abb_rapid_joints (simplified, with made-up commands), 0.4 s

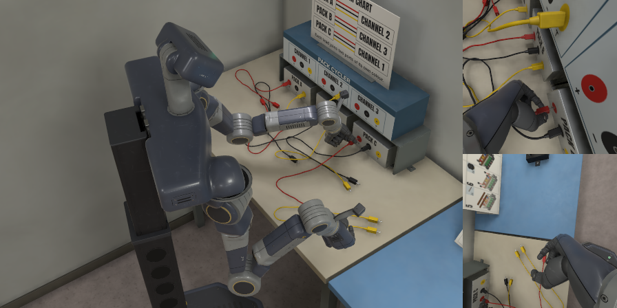R joints 39 10 -19 129 28 -109 103, 422 -208 1030, 52 73 -44, 18 -60 -78, 13, tips 16 27 124, 15 67 125, 7 43 74, -10 40 66, -22 39 59. L joints 21 41 -43 67 4 -81 145, 652 229 897, 67 -27 -69, 23 -81 54, 3, tips 16 -33 124, 16 -58 125, 7 -45 63, -11 -43 56, -22 -42 51. Torso joints 644. Base. Camera -100 -1095 2266, 16 71 -69, 96 -28 -6
T_ROB_R: MoveAbsJ [38.8,10.1,-18.7,129.3,27.7,-108.9,102.6], v10, fine, tool0;
T_ROB_R: g_MoveTo 13.3;
T_ROB_R: Set_thumb [15.6,26.9,123.8];
T_ROB_R: Set_index [15.2,67.1,125.3];
T_ROB_R: Set_middle [6.6,43.3,74.3];
T_ROB_R: Set_ring [-10.0,40.5,66.1];
T_ROB_R: Set_little [-21.7,39.1,59.1];
T_ROB_L: MoveAbsJ [20.6,41.4,-42.6,67.5,4.1,-81.4,144.8], v10, fine, tool0;
T_ROB_L: g_MoveTo 3.0;
T_ROB_L: Set_thumb [16.4,-33.4,124.0];
T_ROB_L: Set_index [16.2,-57.8,125.5];
T_ROB_L: Set_middle [6.8,-45.0,62.7];
T_ROB_L: Set_ring [-10.6,-42.8,55.6];
T_ROB_L: Set_little [-22.2,-42.0,50.9];
Set_torso [643.6];
Set_base [0.0,0.0,0.0];

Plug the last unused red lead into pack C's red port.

T_ROB_R: MoveAbsJ [38.7,10.1,-18.7,129.2,27.7,-108.9,102.6], v10, fine, tool0;
T_ROB_R: g_MoveTo 13.1;
T_ROB_R: Set_thumb [16.2,27.6,123.8];
T_ROB_R: Set_index [15.2,67.6,124.9];
T_ROB_R: Set_middle [6.5,43.6,73.7];
T_ROB_R: Set_ring [-10.0,40.4,66.2];
T_ROB_R: Set_little [-21.6,38.7,58.6];
T_ROB_L: MoveAbsJ [19.9,42.5,-42.1,65.5,4.6,-80.5,144.6], v20, fine, tool0;
T_ROB_L: g_MoveTo 0.0;
T_ROB_L: Set_thumb [17.3,-41.1,121.8];
T_ROB_L: Set_index [17.4,-49.2,122.6];
T_ROB_L: Set_middle [6.8,-44.5,63.0];
T_ROB_L: Set_ring [-10.8,-43.1,55.2];
T_ROB_L: Set_little [-21.5,-41.3,51.2];
Set_base [-0.1,0.0,0.0];
